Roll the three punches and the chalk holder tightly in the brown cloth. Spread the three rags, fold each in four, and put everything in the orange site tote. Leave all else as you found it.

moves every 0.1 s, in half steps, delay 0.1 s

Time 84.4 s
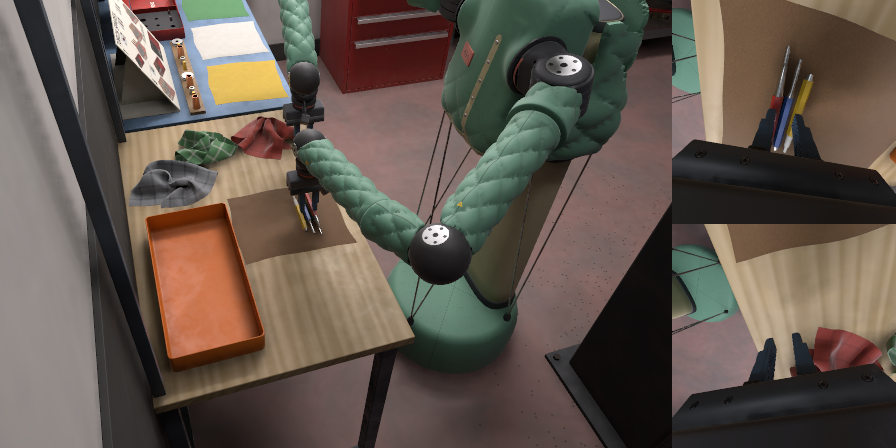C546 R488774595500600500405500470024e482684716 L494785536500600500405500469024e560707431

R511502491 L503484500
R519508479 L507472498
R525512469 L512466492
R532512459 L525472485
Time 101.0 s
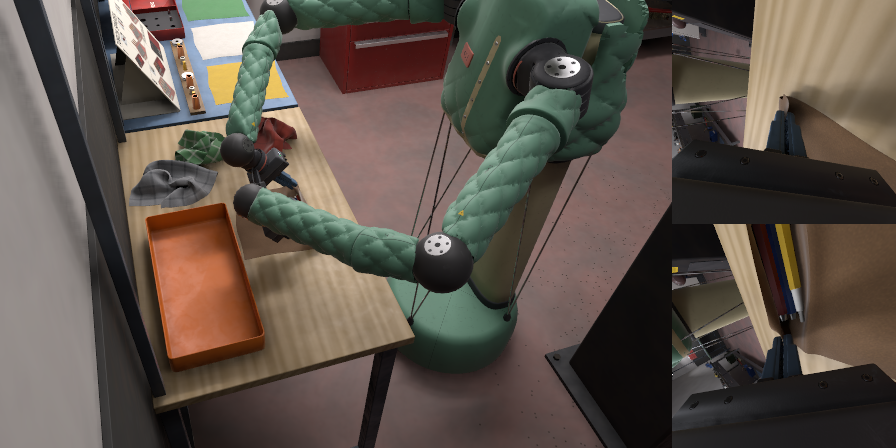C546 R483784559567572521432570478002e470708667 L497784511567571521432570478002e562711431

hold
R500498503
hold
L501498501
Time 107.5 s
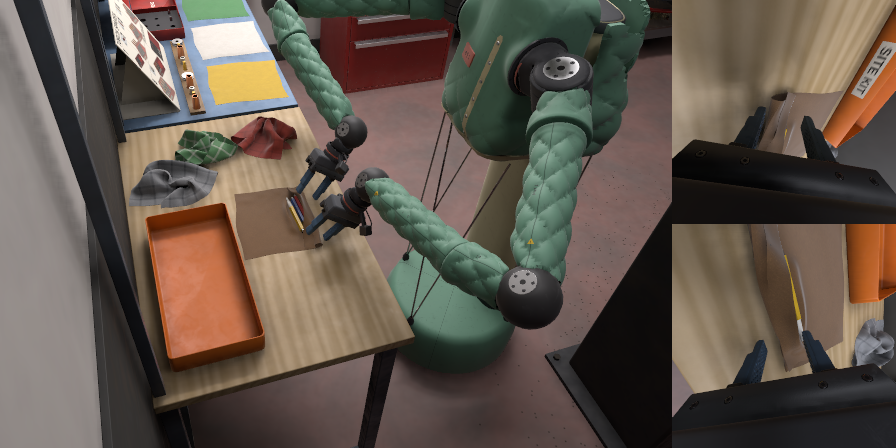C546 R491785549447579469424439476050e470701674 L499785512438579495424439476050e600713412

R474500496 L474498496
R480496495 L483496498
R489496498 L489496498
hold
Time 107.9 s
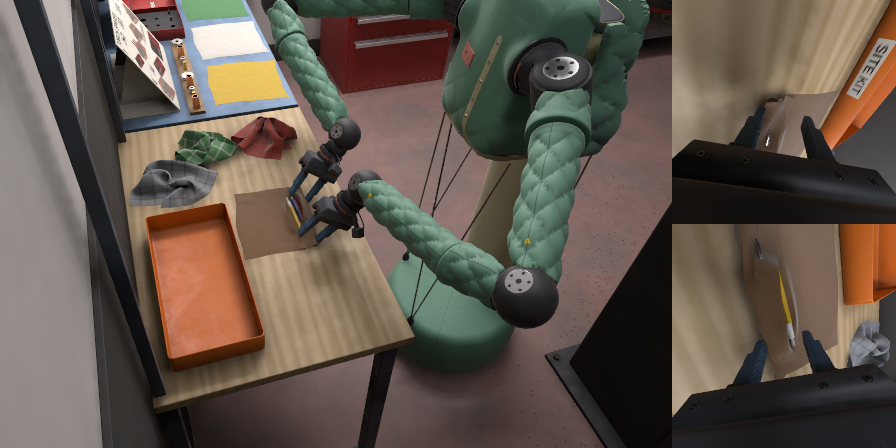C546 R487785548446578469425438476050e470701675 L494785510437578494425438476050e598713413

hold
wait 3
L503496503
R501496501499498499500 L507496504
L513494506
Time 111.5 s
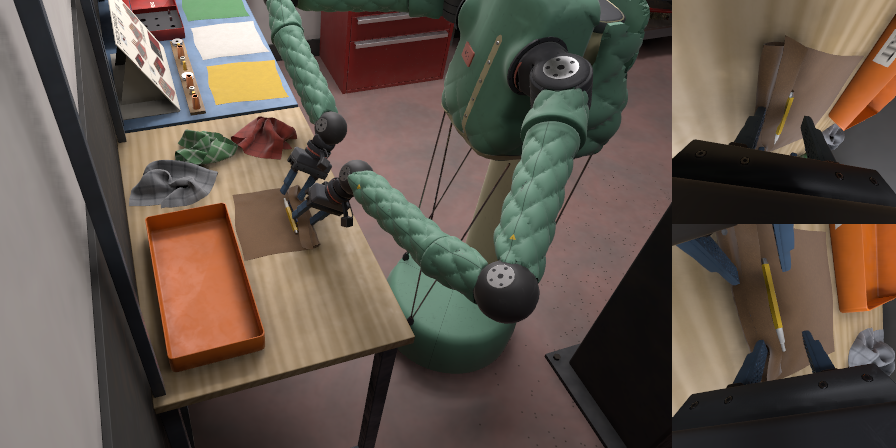C546 R481783546454581463421444475050e470697679 L490783524441580510421444475050e590714416

R490504499505500486500 L487500499505500486500e475484507
R490502499505500486500 L486500498505500486500e478488507
R489502498505500486500 L487500496505500486500e476486508
R490502496505500486500 L487500496505500486500e476486508
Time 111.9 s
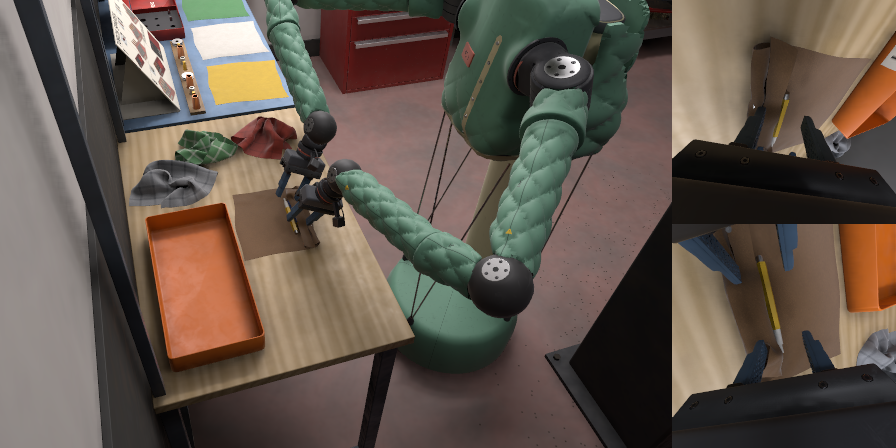C546 R479784545463586466416453473050e470695679 L487784523449585513416453474050e587710417

R490502499503500484500 L487502496503500484500
R490502499503500484500e498492490 L487500499505500486500
R489502501505500486500e497488489 L487498499505500486500
R490502499505500486500 L489500498504500487500
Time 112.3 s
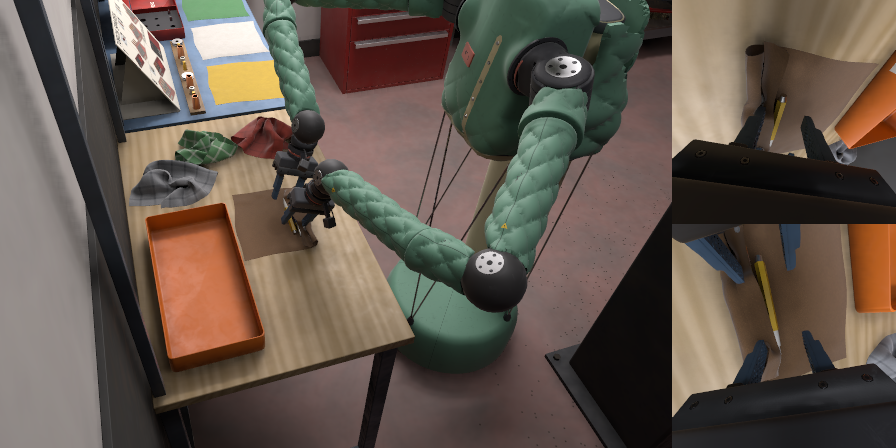C546 R476785544473591469411464472050e470692678 L484785522458590516411464472050e583707418

R493502499504500487500 L489500498504500487500
R496500499502500491500 L493498499504500490500
R497498500501500496500 L496498502501500493500
L499498501500500497500
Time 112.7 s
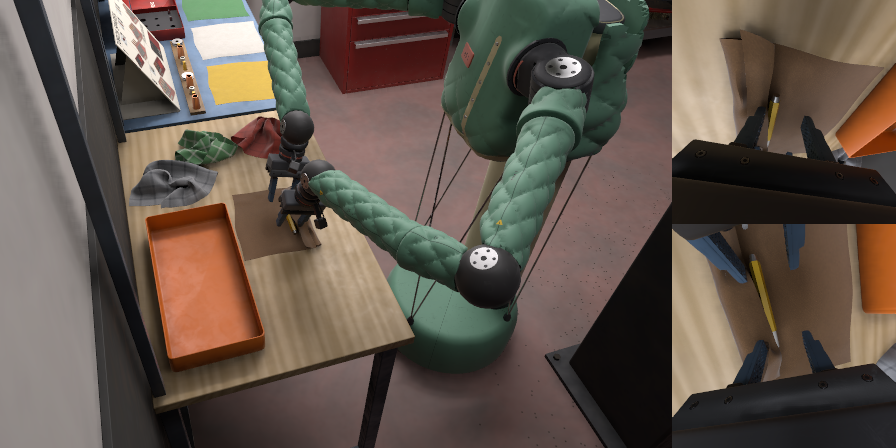C546 R474785543481594472408473471050e469691677 L481785521467592519408473471050e581706419

hold
R503498503
hold
hold
hold
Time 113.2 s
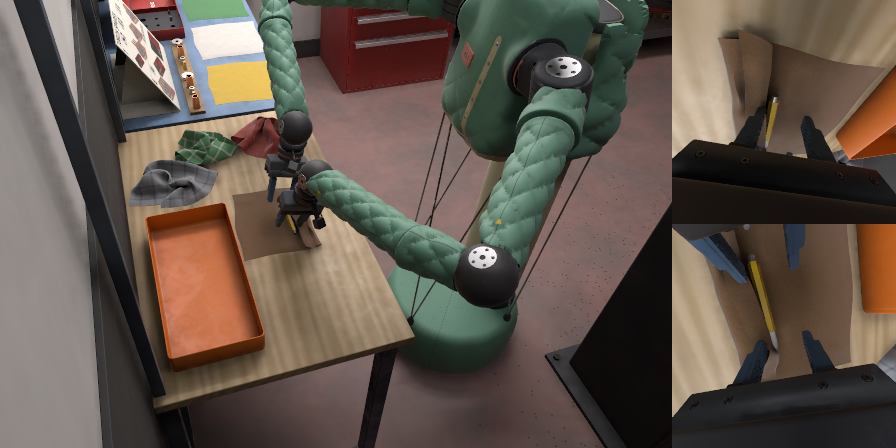C546 R474785543482594472408474471050e469691677 L481785521468593519408474471050e580706419

hold
R499498501501500499500 L503492500501500499500
R497498500503500497500 L504484498
R490500496504500493500 L505474491505500497500
R484500494507500490500 L509468487508500494500
R480496493508500488500 L513472477510500492500
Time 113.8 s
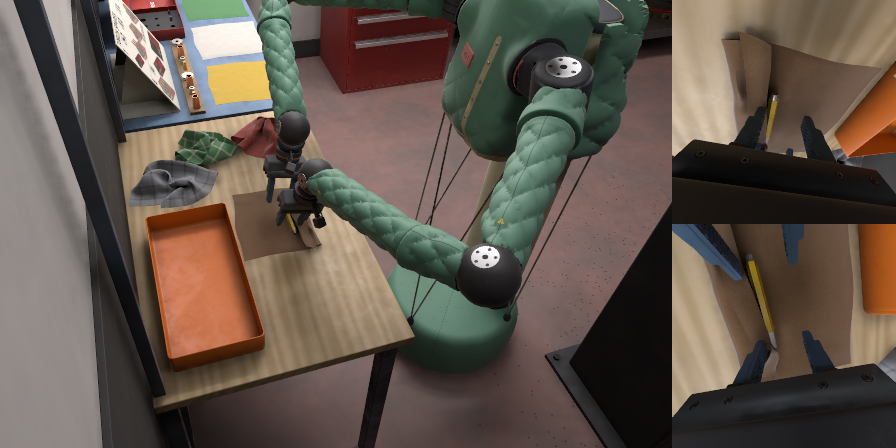C546 R473786543484595474407477471050e469690675 L481783520469593520408476471050e581705418

R481492491508500488500 L517480472511502494500e525486487
R487486494509500490500 L521490468511502494500e532492486
R494478495511500491500 L524492465512502495500
R505474494510502492500 L524496465512502495500
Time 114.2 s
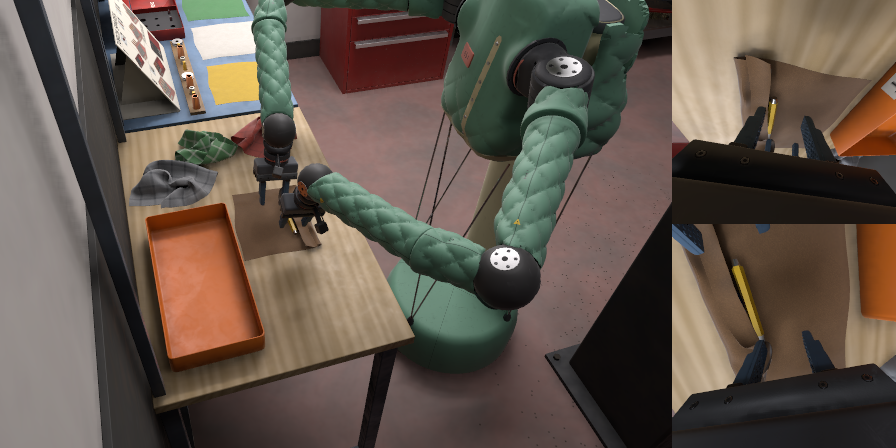C546 R469785541493598480406487469050e469689671 L484779514474592528406482470050e589701414

R514474494510502492500 L525496463512500495500
R521478495511500494500 L524496465510500495500
R527484494511500497500e496490459 L524496465510502495500
R531488493511500497500e496490456 L522496466512502495500
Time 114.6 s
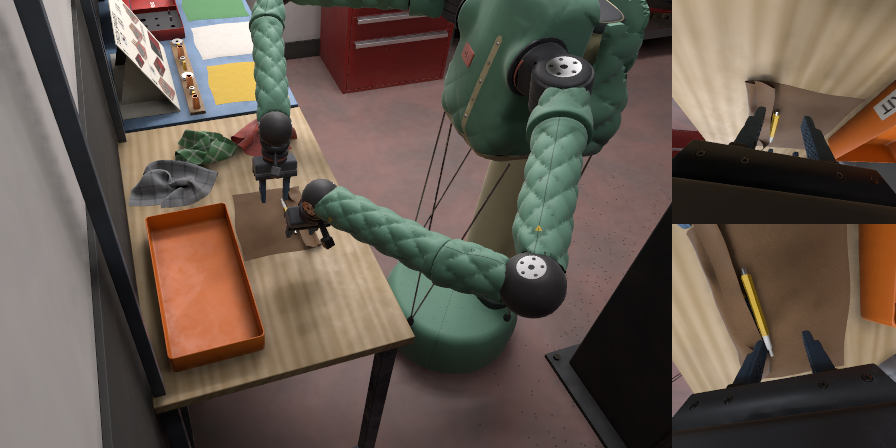C546 R471780539498599488405494469050e468685666 L489779506477591536406488469050e599701410

R532490491512500495500 L523496462512500495500e536500490
R532492491510500495500 L523496462512500495500e531496493
R532494494507500498500 L522494463510502495500
R534502498506500500500 L525498466510502495500
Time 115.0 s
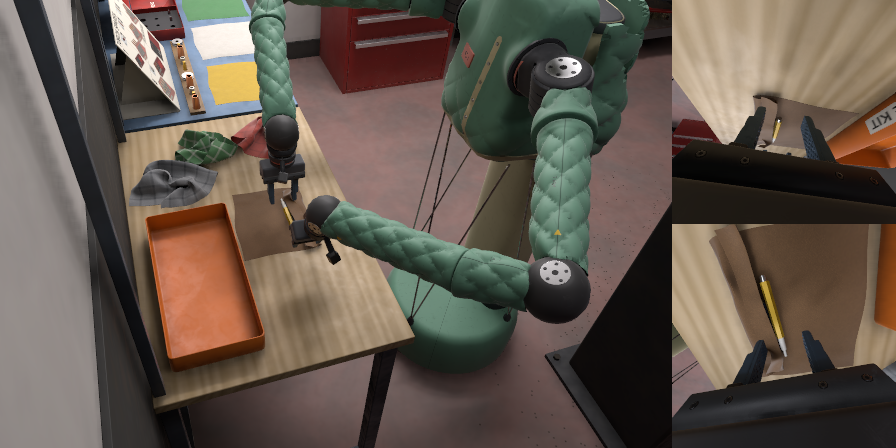C546 R477778537501600496405499469050e467682659 L493778498480588544405494469050e608700408

R532504497504500501500 L524498468511500497500
R528506498504500501500 L524506473513500498500
R527506500 L523514480511500499500
R520502499 L521516489507500501500
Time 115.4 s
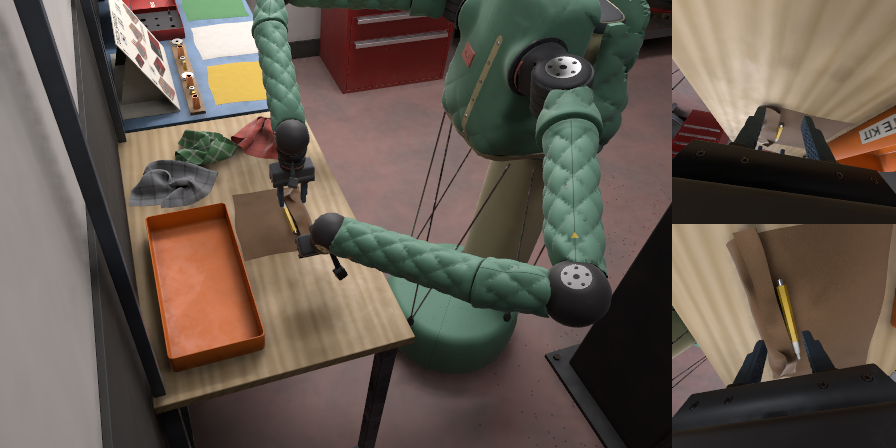C546 R483780536500600499405500469050e467682655 L498779491483584551405499469050e617701406

R511500499 L512508495504500501500
R506498503 L507502501
hold
L502498504
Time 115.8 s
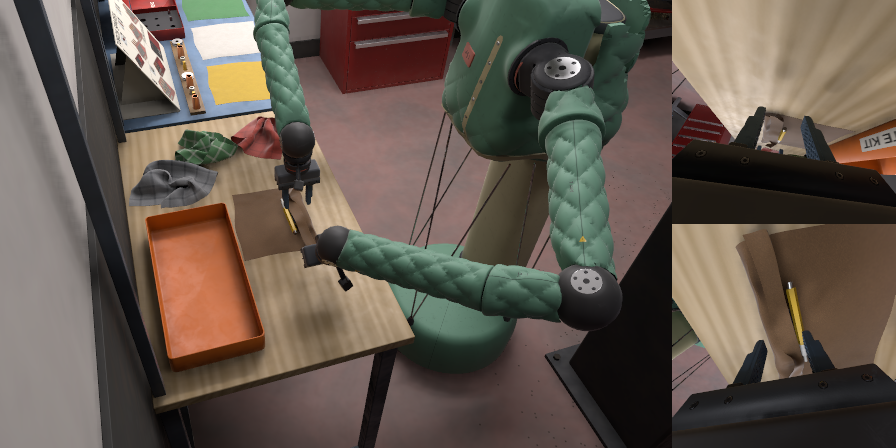C546 R486780535500600500405500469050e467682653 L501782489483582555405500469050e620702406

hold
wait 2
R501496501
L503496503
hold
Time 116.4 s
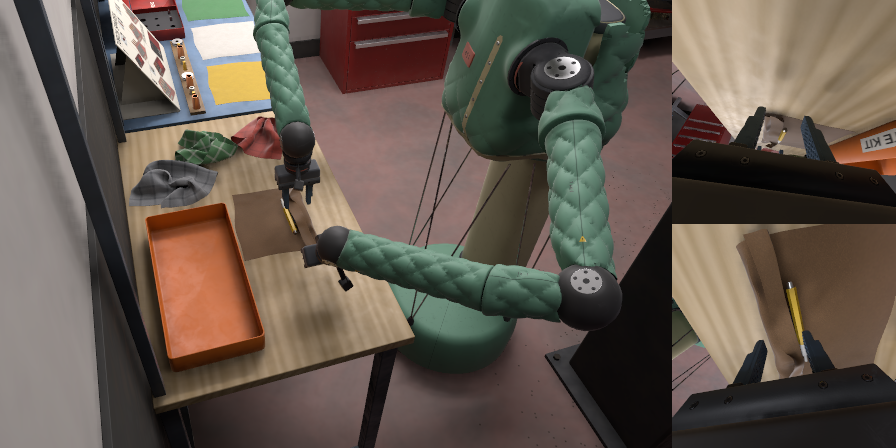C546 R486780535500600500405500469050e467682653 L501782489483582554405500469050e620702406

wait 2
R503500503501500501524
R503504503
R503508503500502500500
R502514504500502500500
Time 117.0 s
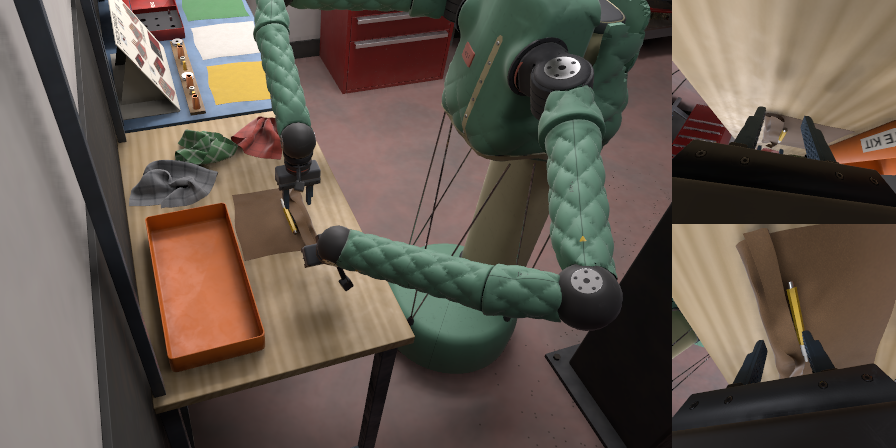C546 R486781535500600500405500469058e467682653 L501782489483582554405500469050e621702406

R502518504
R503522503
R503522503
R501522501
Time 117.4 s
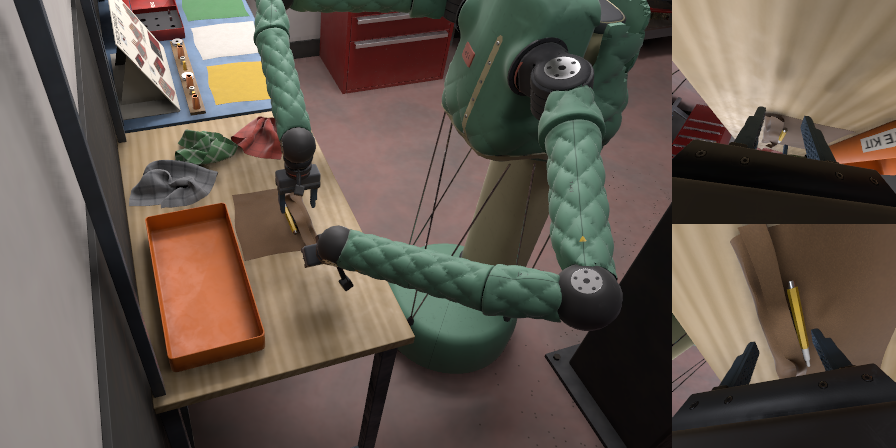C546 R487785536500600501405500470074e467685652 L501782489483582554405500469050e621702406

R501520501
R503516503
R503510503
R500506503
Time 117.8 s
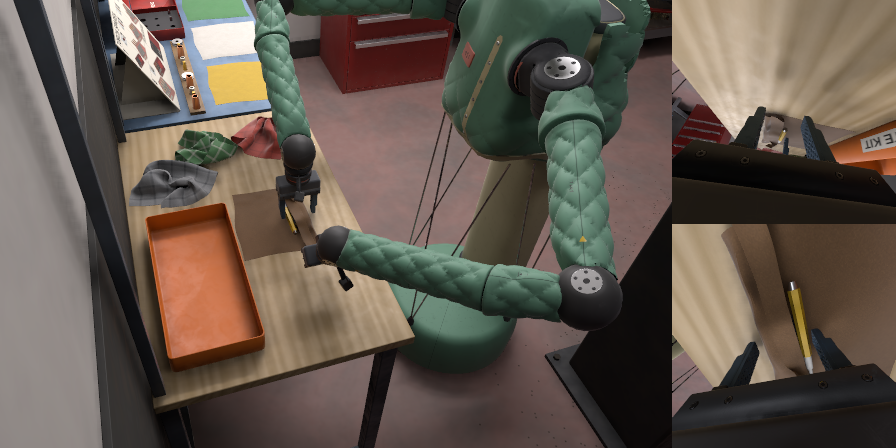C546 R487790535500600501405500470074e467688651 L501782489483582554405500469050e621702406

hold
hold
hold
R500498500500500500492
R497498500
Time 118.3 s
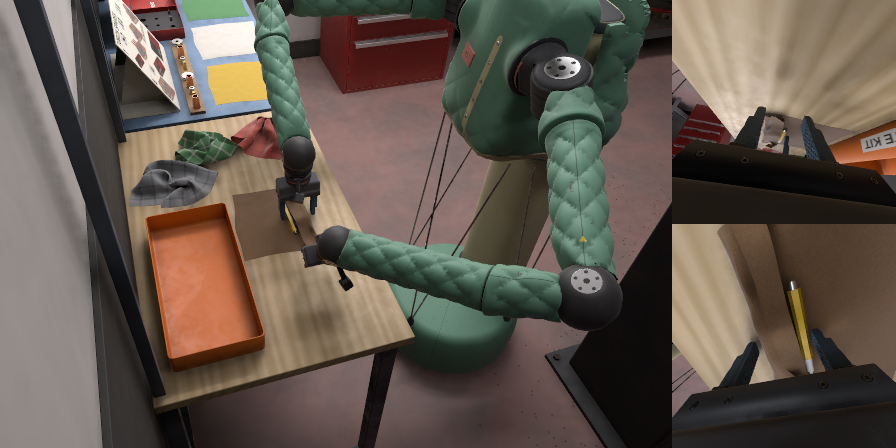C546 R487791536500600501405500470074e467689651 L501782489483582554405500469050e621702406

R497498500500500500492
R496496502500500500492
R499496501500500500492
R500496503499500501492
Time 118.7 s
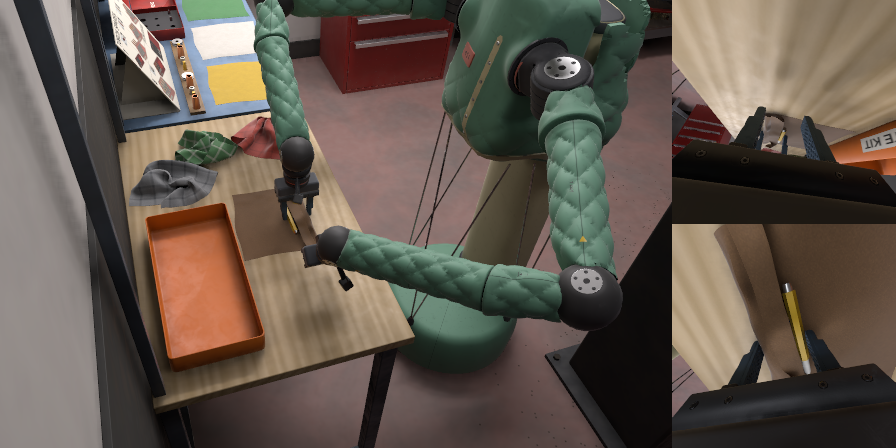C546 R486791535500600501405500470058e467689651 L501782489483582554405500469050e621702406

hold
R500498503500500500492
hold
hold
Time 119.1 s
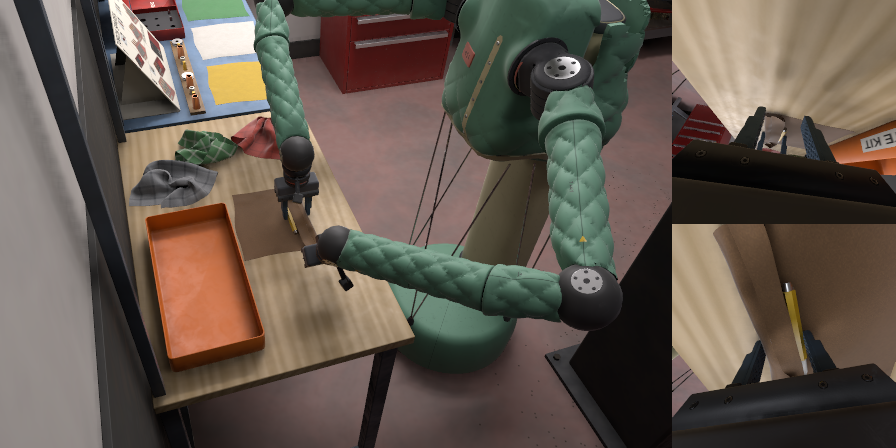C546 R485791535500600500405500470052e467689651 L501782489483582554405500469050e621702406

hold
R501500501500500500492
hold
hold
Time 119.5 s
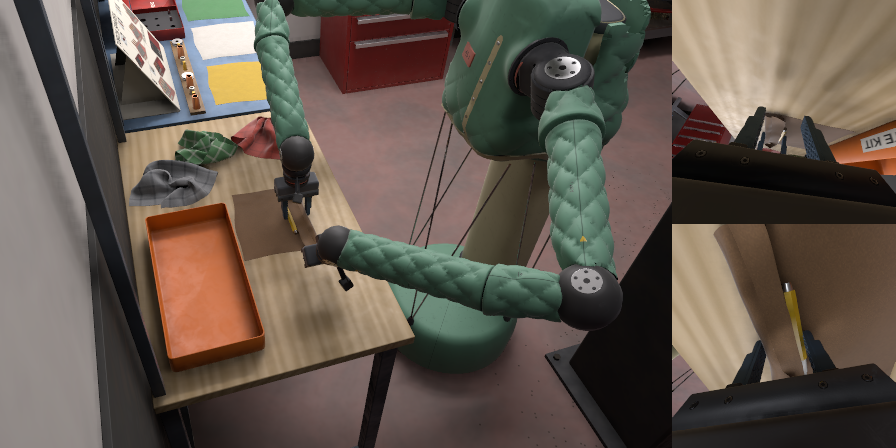C546 R486791535500600501405500470051e467689651 L501782489483582554405500469050e621702406

hold
hold
hold
hold
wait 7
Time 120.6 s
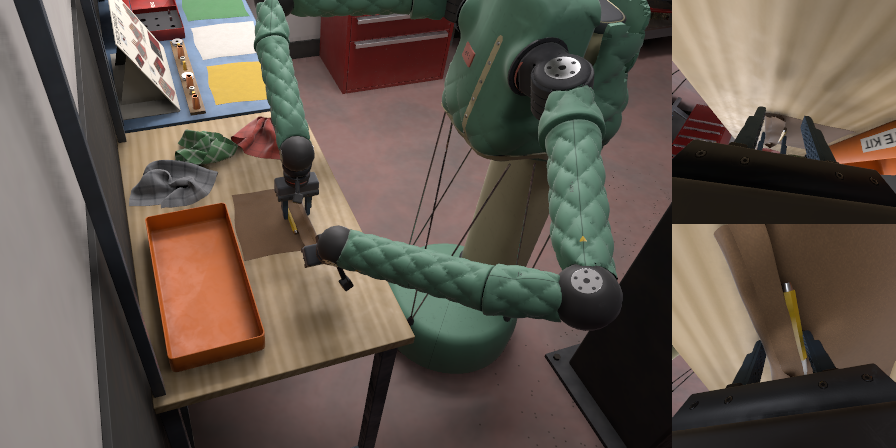C546 R486791535499600501405500470051e467689651 L501782489483582554405500469050e621702406

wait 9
R500500503
hold
hold
hold
hold
hold
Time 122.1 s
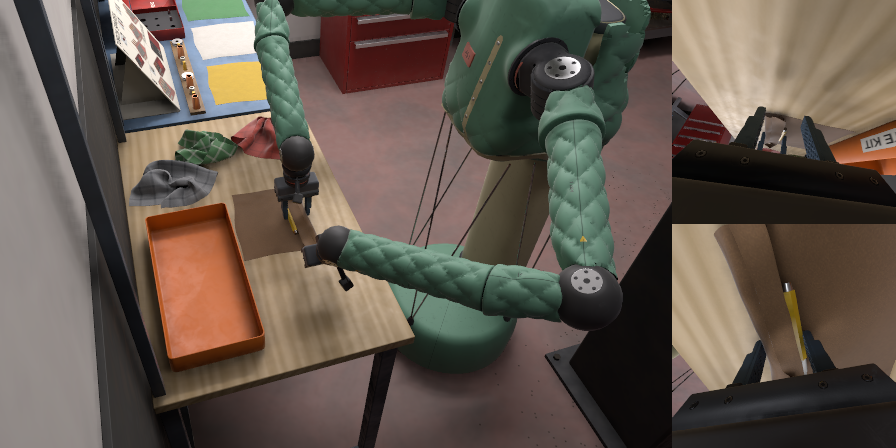C546 R486791535500600501405500470051e467689651 L501782489483582554405500469050e621702406

hold
hold
hold
hold
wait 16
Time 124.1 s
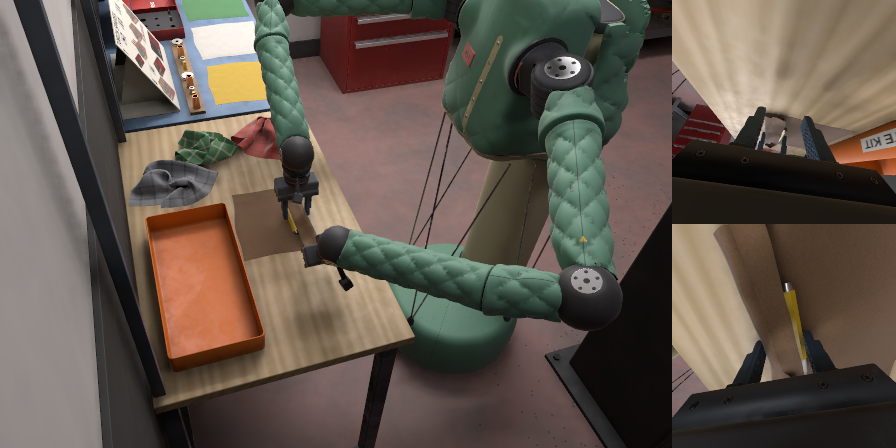C546 R485791535499600500405500470051e467688651 L501782489483582554405500469050e621702406

hold
hold
hold
hold
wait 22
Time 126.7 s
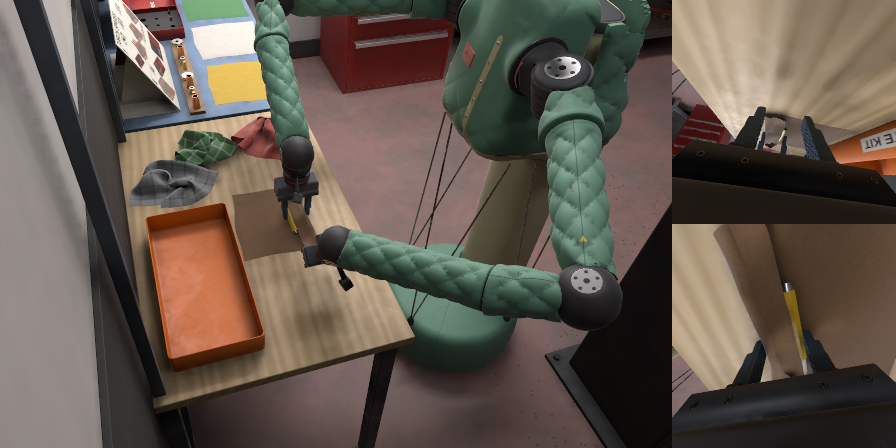C546 R485791535499600500405500470051e467688651 L501782489483582554405500469050e621702406

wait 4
R503500503500500500509
hold
hold
hold
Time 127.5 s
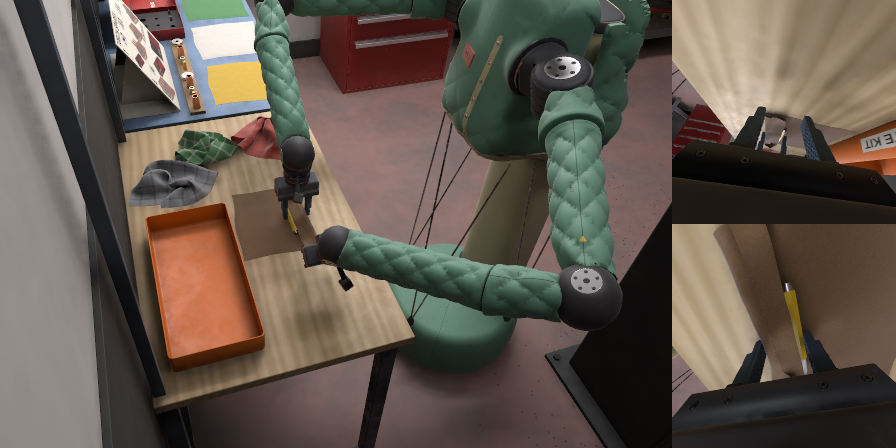C546 R486791535499600500405499470051e467688651 L501782489483582554405500469050e621702406

hold
hold
R500498503
hold
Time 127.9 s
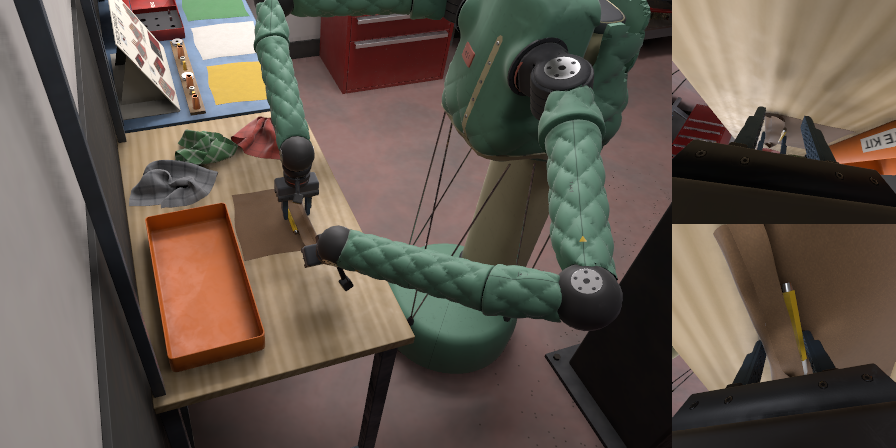C546 R486791535499600501405500470051e467689651 L501782489483582554405500469050e621702406

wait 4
R500498503
hold
hold
R500496503500500497500
hold
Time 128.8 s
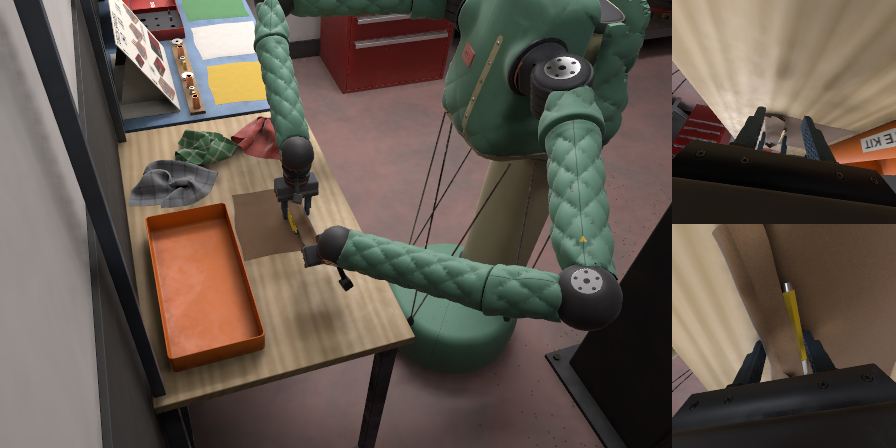C546 R485791535500600501405500470051e467689651 L501782489483582554405500469050e621702406

R501494501
R503494503501500499500
R501492501
R501492501500500497500
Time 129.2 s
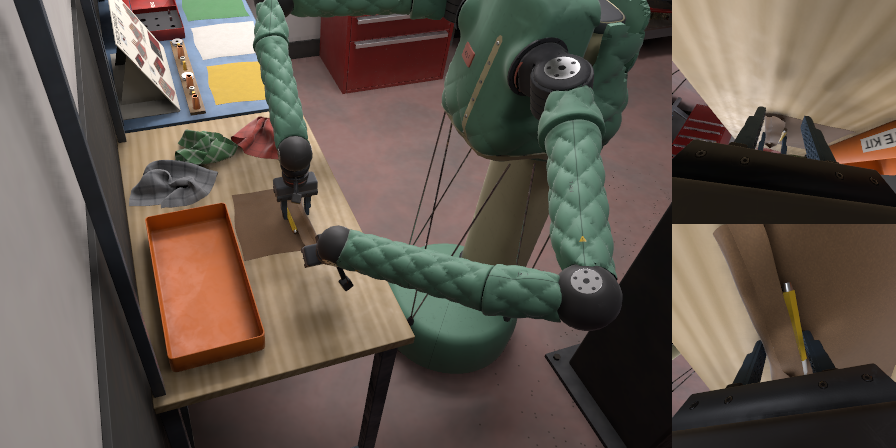C546 R485791535501600501405502470051e467689651 L501782489483582554405500469050e621702406

hold
R502492504500500497500
hold
R501492501
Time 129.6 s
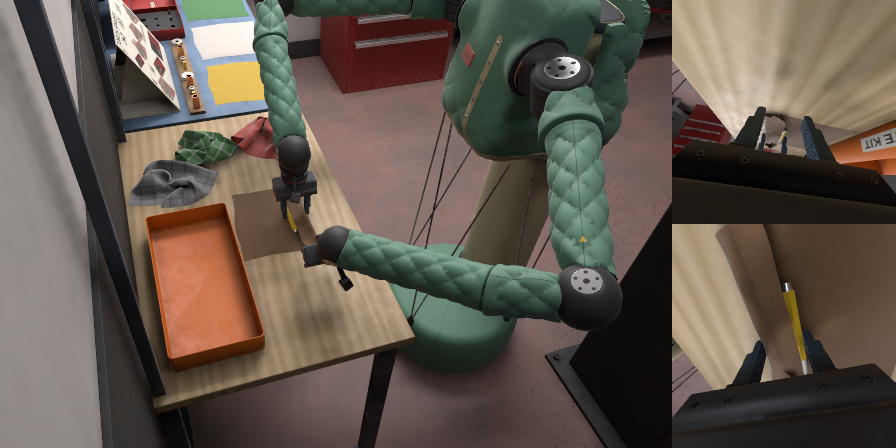C546 R485790535503600501405503470051e467689652 L501782489483582554405500469050e621702406

R501494501501500499500
R501492501
R500492503500500497500
R502494504500500497500
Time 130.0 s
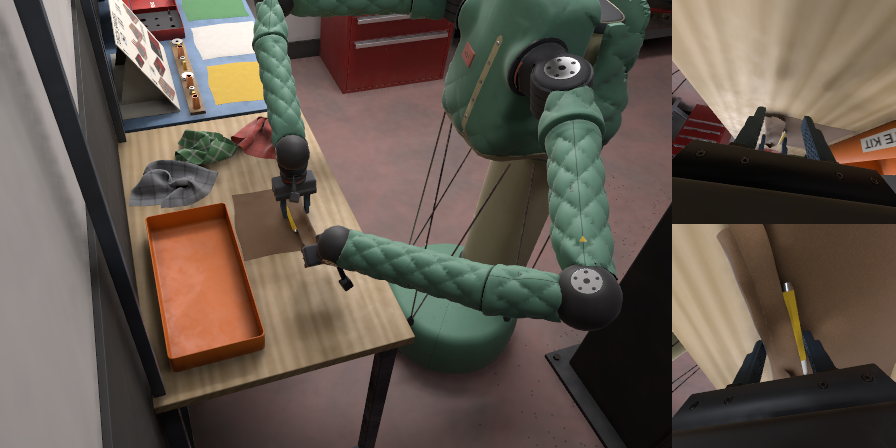C546 R485789535504600502405505470051e467689652 L501782489483582554405500469050e621702406

R502494504500500497500
hold
R501494501500500497500
R501494501
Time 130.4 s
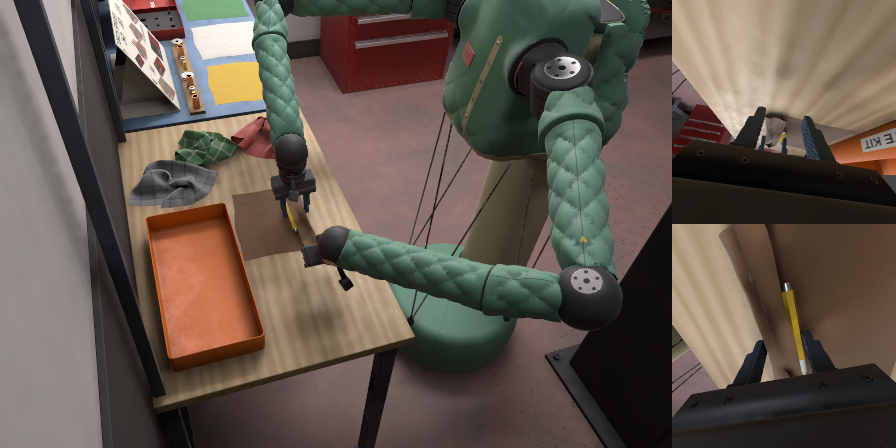C546 R485788535506600502405506470050e467689652 L501782489483582554405500469050e621702406

hold
hold
R500498503500500500497
R500498503500500500496
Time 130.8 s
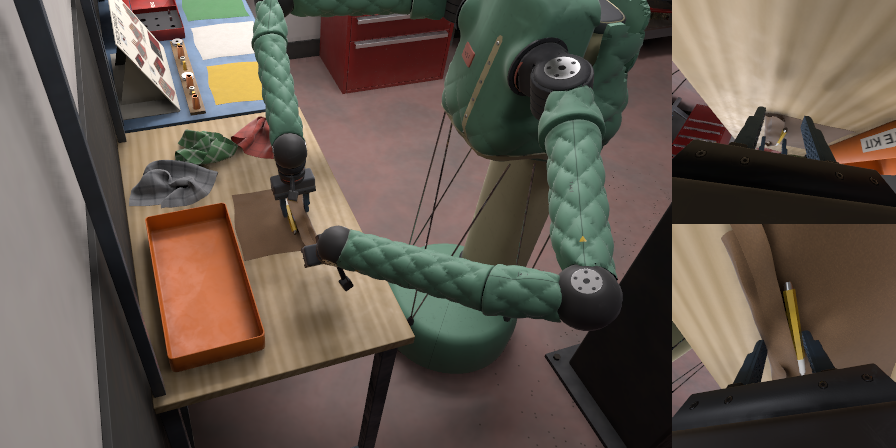C546 R485788535507600502405507470050e467689652 L501782489483582554405500469050e621702406

hold
R501496501500500500497
hold
R503498503500500500497
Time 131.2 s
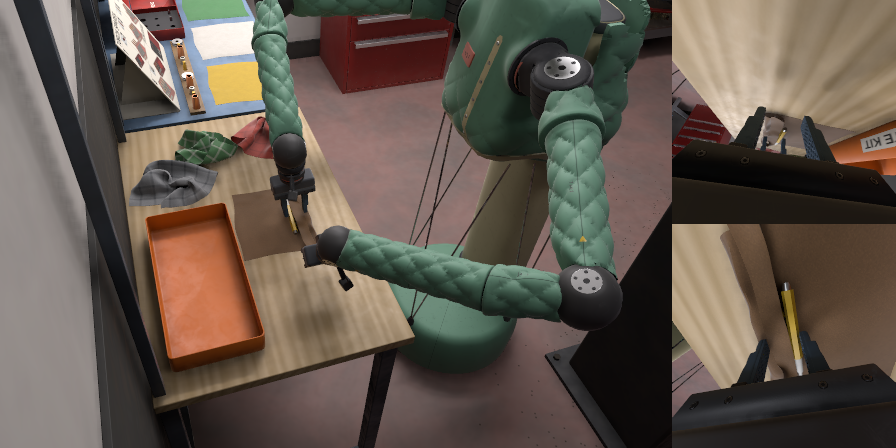C546 R485788535507600502405507470043e467689652 L501782489483582554405500469050e621702406

R502498504
R500498503500500500497
hold
R501498501500500500497
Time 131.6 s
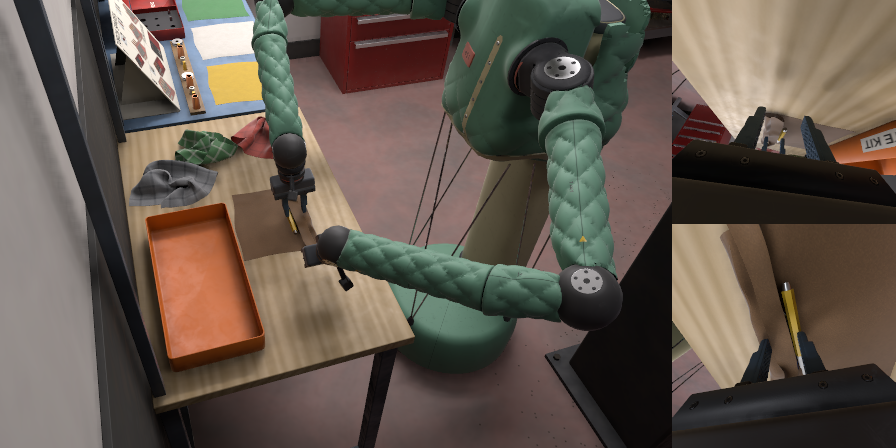C546 R485788535507600502405507470037e467689652 L501782489483582554405500469050e621702406

hold
R503498503500500500497
hold
R503498503500500500497
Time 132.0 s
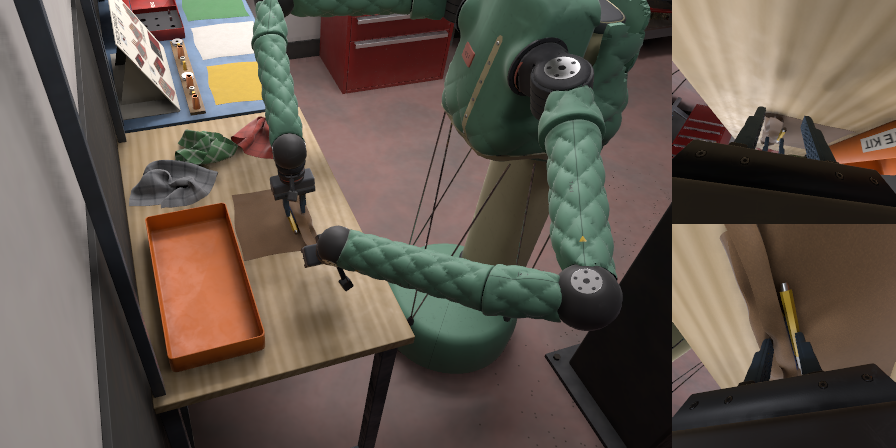C546 R485788535507600502405507470031e467689652 L501782489483582554405500469050e621702406

hold
R500498503500500500497
hold
R500498503500500500497
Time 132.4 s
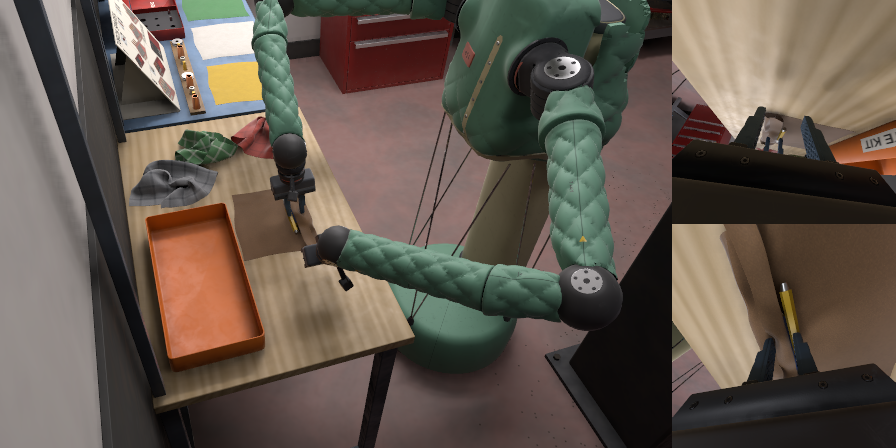C546 R485788535507600502405507470026e467689652 L501782489483582554405500469050e621702406

hold
R503496503499500501497
hold
R503498503500500500497
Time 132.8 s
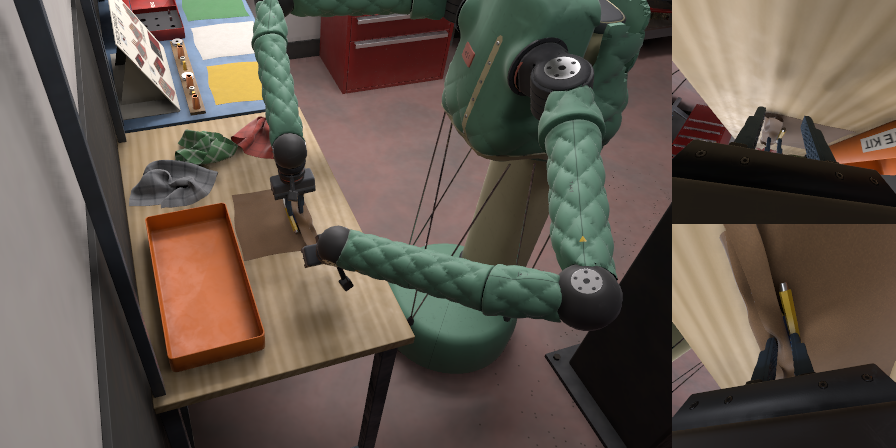C546 R485788535506600502405507470020e467689652 L501782489483582554405500469050e621702406

hold
R501498501499500499497
hold
R500500503500500500497
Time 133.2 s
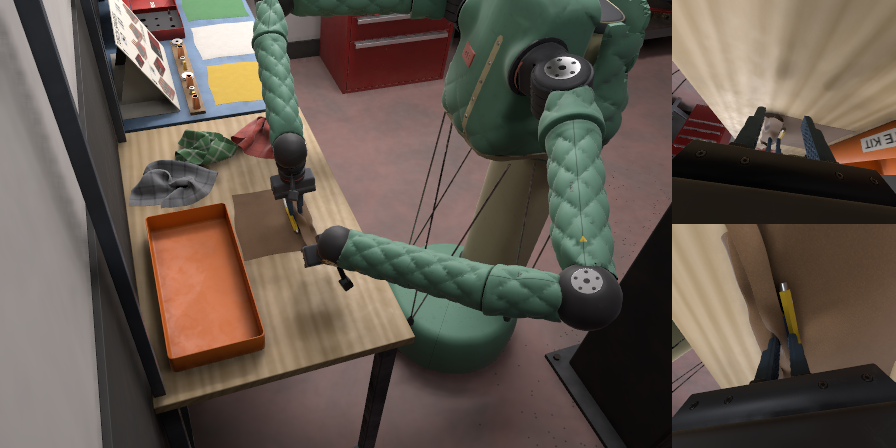C546 R485788535507600501405507470014e467689652 L501782489483582554405500469050e621702406

hold
R500500503500500500497
hold
R503498503
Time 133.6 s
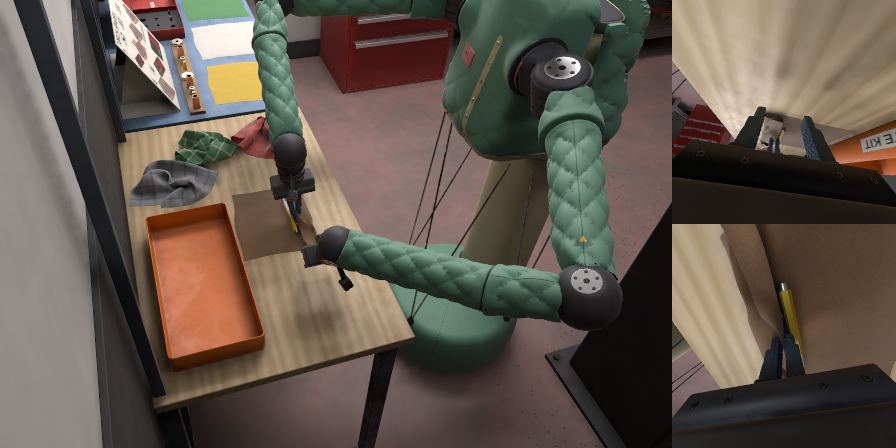C546 R485788535507600502405507470007e467689652 L501782489483582554405500469050e621702406

hold
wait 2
R501498501500500500497
hold
hold
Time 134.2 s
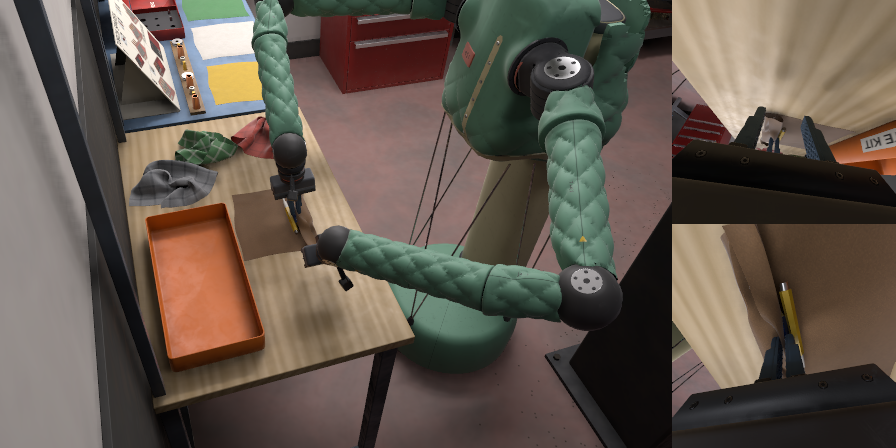C546 R485788535507600502405507470006e467689652 L501782489483582554405500469050e621702406

hold
hold
R502498504500500500497
hold
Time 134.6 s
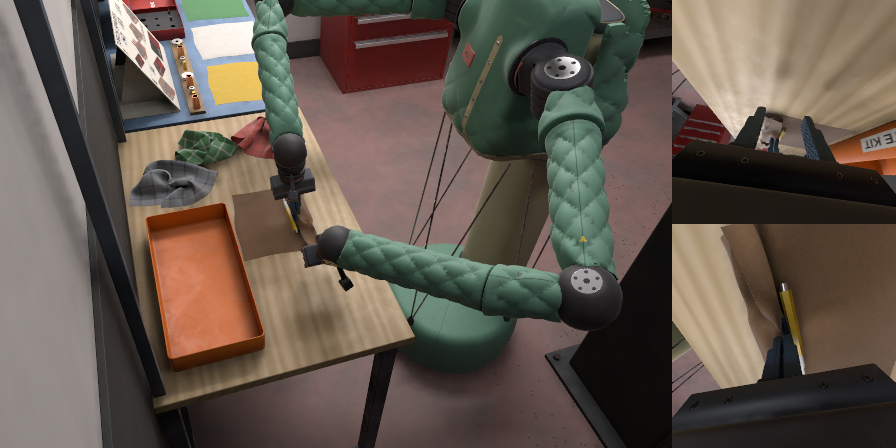C546 R485788535507600502405507470002e467689652 L501782489483582554405500469050e621702406

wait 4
R503496503
R507490504
R510486504
R512484505
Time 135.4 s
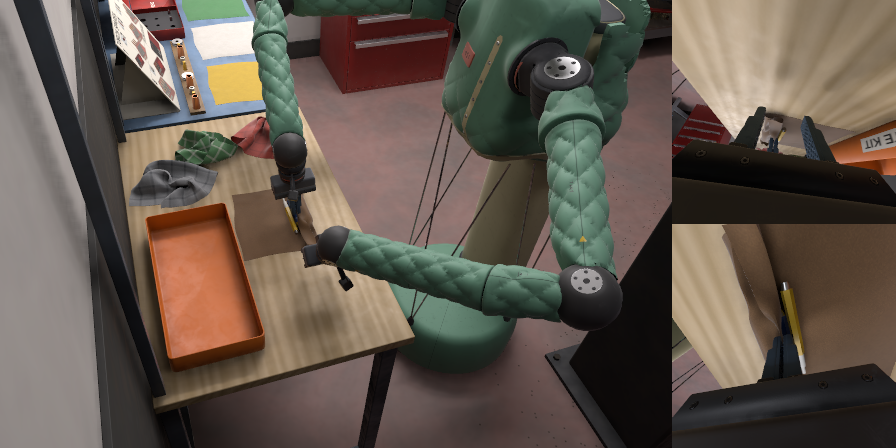C546 R486787535507600502405507470002e467689652 L501782489483582554405500469050e621702406

R512484505
R512484505
R512484505
R510484507
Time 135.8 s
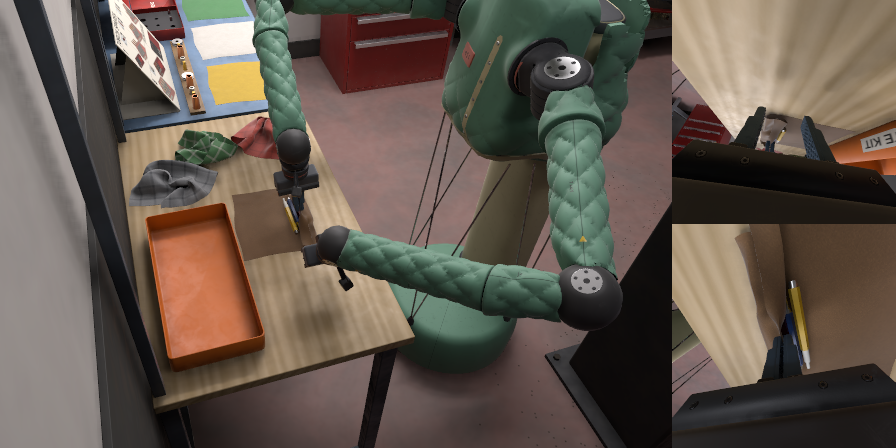C546 R488785536507600502405507470002e467687653 L501782489483582554405500469050e621702406

R509482505
R507482504500500497500
R506480503
R503482503501500496500
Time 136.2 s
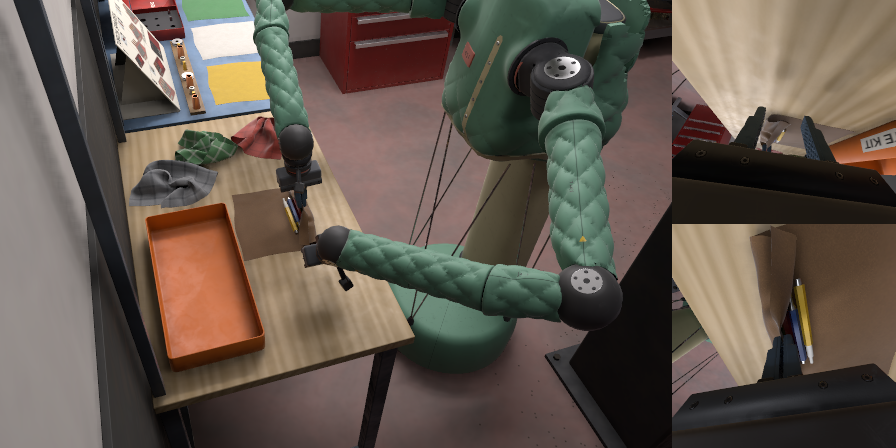C546 R489782537507600502405508470002e467686654 L501782489483582554405500469050e621702406

R501482501
R501488501
R503490503501500499500
hold
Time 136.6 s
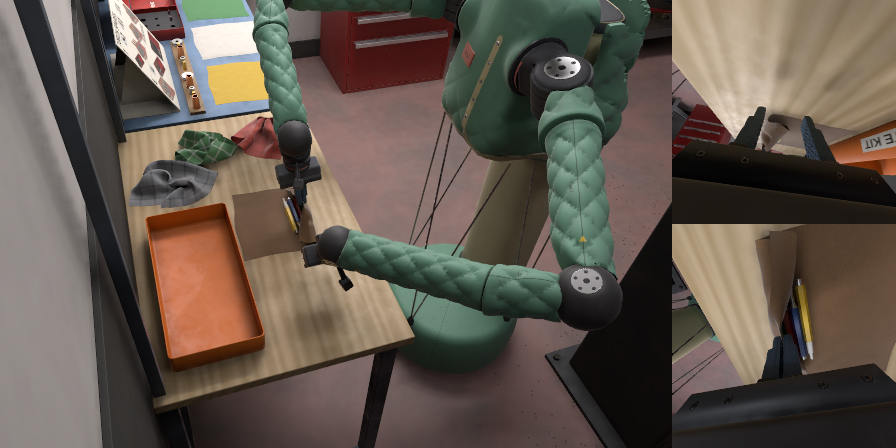C546 R489779536509600503405510470002e467685654 L501782489483582554405500469050e621702406

hold
hold
hold
hold
